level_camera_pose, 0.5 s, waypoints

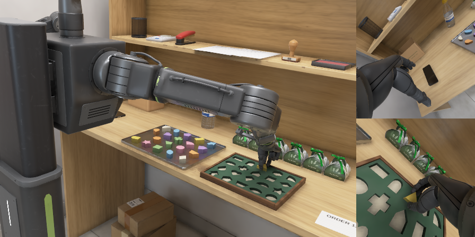R 325 523 1041, -1 100 1, 62 0 79, 23, tips 12 21 104, 20 56 105, 5 57 105, -9 36 47, -18 35 43. L -391 271 1424, 0 100 0, -66 0 -75, 81, tips 13 10 103, 18 -89 104, 3 -90 105, -11 -90 102, -24 -88 86. Base. Camera 552, 2 33 94, 100 -5 0
R581631510499600501562500579023t500500500i500500500m500500500r500500500l500500500 L402568606500600500434500425081t500500500i500500500m500500500r500500500l500500500 B500500500

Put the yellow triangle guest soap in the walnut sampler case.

R581628510499600501562500579039t500492500i500509500m500509500r500499503l500499503
